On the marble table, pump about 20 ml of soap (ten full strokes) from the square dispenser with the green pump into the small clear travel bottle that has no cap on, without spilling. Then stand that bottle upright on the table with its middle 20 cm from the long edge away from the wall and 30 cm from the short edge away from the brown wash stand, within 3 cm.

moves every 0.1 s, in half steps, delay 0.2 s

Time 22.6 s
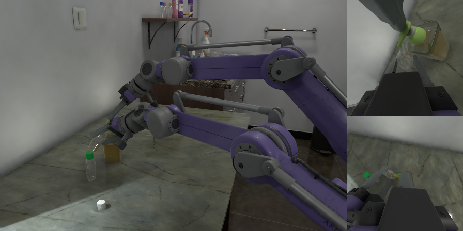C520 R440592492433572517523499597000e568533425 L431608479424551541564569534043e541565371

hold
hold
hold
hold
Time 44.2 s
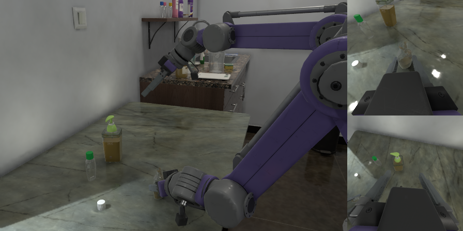C520 R475568496435574516523500597080e591514414 L488625433466552579592501539040e554520338

hold
hold
hold
L501500502
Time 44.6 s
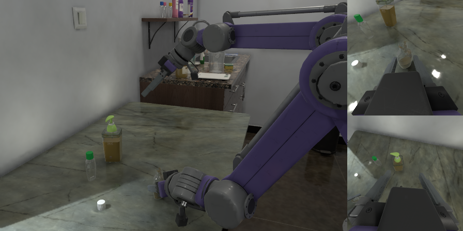C520 R475568496435574516523500597080e591514414 L488625433466552579592500539054e554520338

hold
hold
L506496487
L514488467
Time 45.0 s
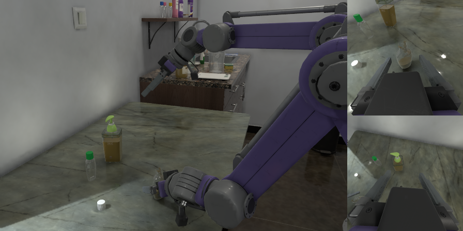C520 R475568496435574516523500597080e591514414 L488625433466552579592501539080e554521338

L520480454
L524476449
L524468446
L523458444
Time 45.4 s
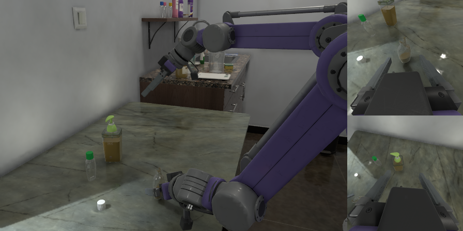C520 R475568496435574516523500597080e591514414 L491622426466552579592500539080e557517334

L520456451
L518464462
L511478476
L503492491
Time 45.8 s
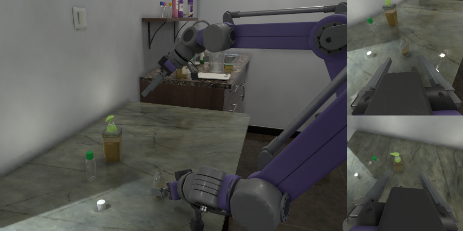C520 R475568496435574516523500597080e591514414 L496614414466552579592501539080e567511324

hold
hold
hold
hold
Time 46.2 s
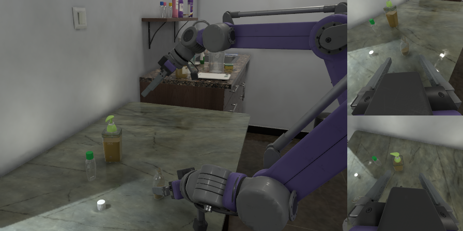C520 R475568496435574516523500597080e591514414 L497612412466552579592500539080e570509320

L500498500
L502496499
L503498498
hold
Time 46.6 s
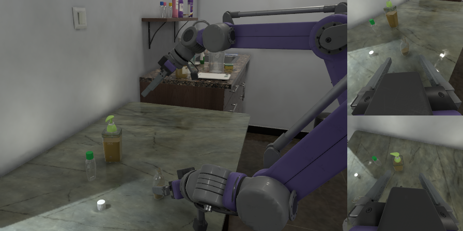C520 R475568496435574516523500597080e591514414 L497611412466552579592501539080e570509320

hold
hold
hold
hold
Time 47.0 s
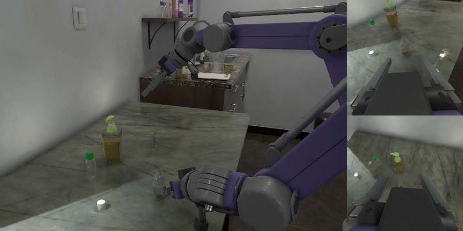C520 R475568496435574516523500597080e591514414 L497611412466552579592501539080e571509320

hold
hold
hold
hold
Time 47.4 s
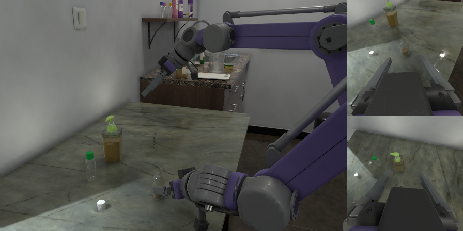C520 R475568496435574516523500597080e591514414 L497611412466552579592501539080e571509320

hold
hold
hold
hold
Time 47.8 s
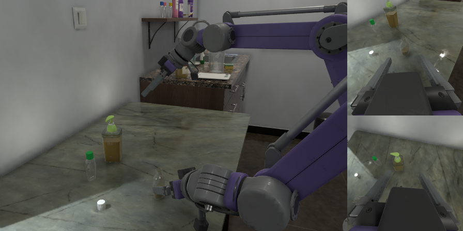C520 R475568496435574516523500597080e591514414 L497611412466552579592501539080e571509320

hold
hold
hold
hold
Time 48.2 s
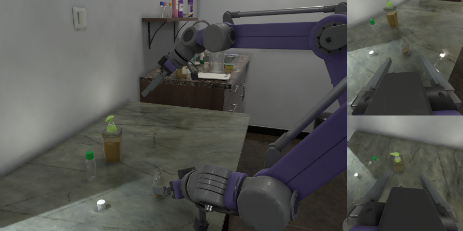C520 R475568496435574516523500597080e591514414 L497611412466552579592501539080e571509320

hold
hold
hold
hold
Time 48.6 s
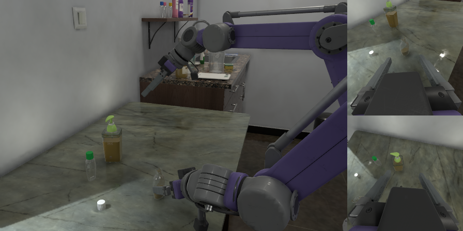C520 R475568496435574516523500597080e591514414 L497611412466552579592501539080e571509320

hold
hold
hold
hold
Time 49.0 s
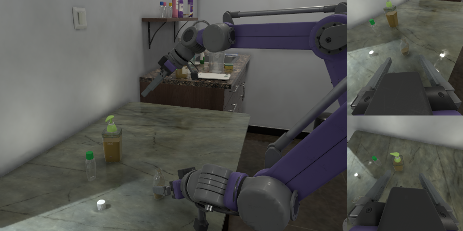C520 R475568496435574516523500597080e591514414 L497611412466552579592501539080e571509320

hold
hold
hold
hold
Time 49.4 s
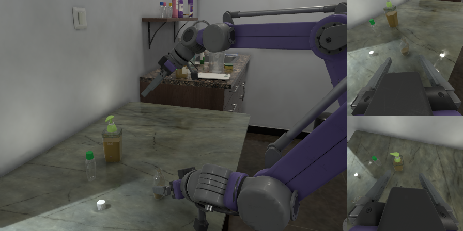C520 R475568496435574516523500597080e591514414 L497611412466552579592501539080e571509320

hold
hold
hold
hold
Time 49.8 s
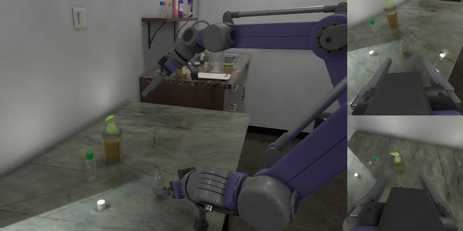C520 R475568496435574516523500597080e591514414 L497611412466552579592501539080e571509320

hold
hold
hold
hold
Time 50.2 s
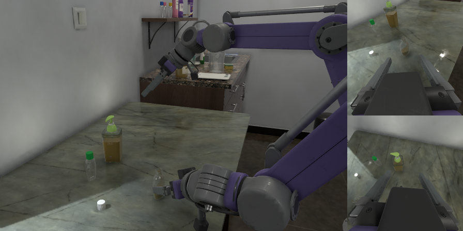C520 R475568496435574516523500597080e591514414 L497611412466552579592501539080e571509320

hold
hold
hold
hold
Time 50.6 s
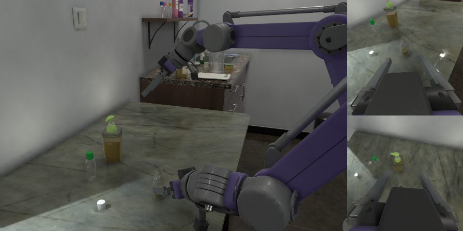C520 R475568496435574516523500597080e591514414 L497611412466552579592501539080e571509320

hold
hold
hold
hold
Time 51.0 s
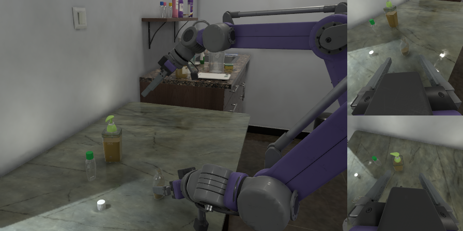C520 R475568496435574516523500597080e591514414 L497611412466552579592501539080e571509320

hold
hold
hold
hold
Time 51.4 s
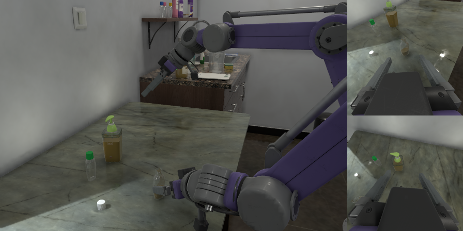C520 R475568496435574516523500597080e591514414 L497611412466552579592501539080e571509320

hold
hold
hold
hold
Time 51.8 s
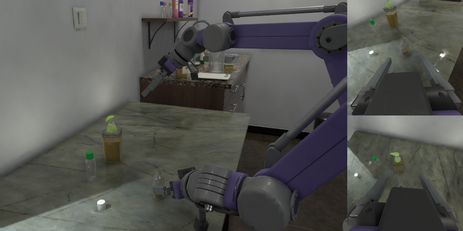C520 R475568496435574516523500597080e591514414 L497611412466552579592501539080e571509320

hold
hold
hold
hold
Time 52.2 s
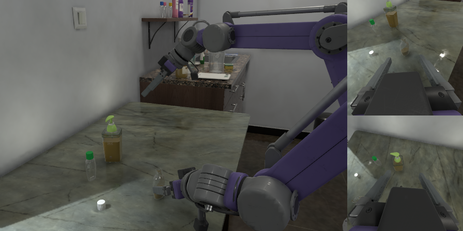C520 R475568496435574516523500597080e591514414 L497611412466552579592501539080e571509320

hold
hold
hold
hold
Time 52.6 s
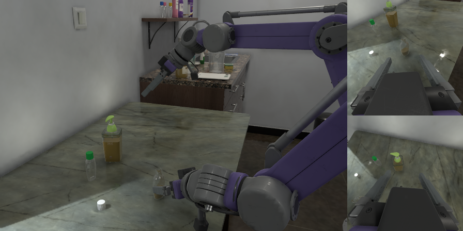C520 R475568496435574516523500597080e591514414 L497611412466552579592501539080e571509320

hold
hold
hold
hold
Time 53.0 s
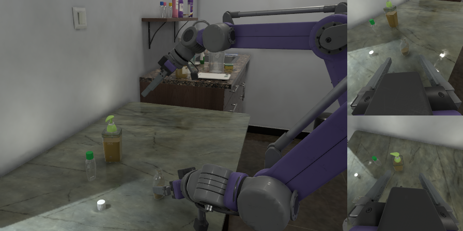C520 R475568496435574516523500597080e591514414 L497611412466552579592501539080e571509320

hold
hold
hold
hold
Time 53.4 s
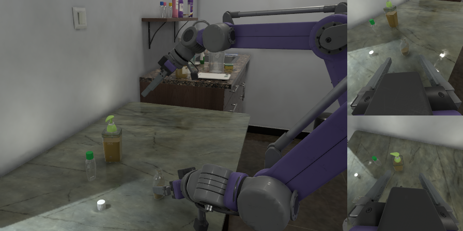C520 R475568496435574516523500597080e591514414 L497611412466552579592501539080e571509320

hold
hold
hold
hold
